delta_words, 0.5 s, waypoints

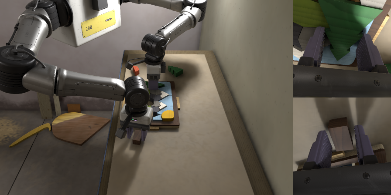R -33 610 595, 0 100 0, -97 0 24, 38. L 27 595 877, 0 100 1, 2 -1 100, 51. Base. Camera 653, 0 61 79, 100 0 0

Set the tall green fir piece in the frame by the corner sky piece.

R right 0 close 17 L right 0 tipaway 0 open 15 B500500500
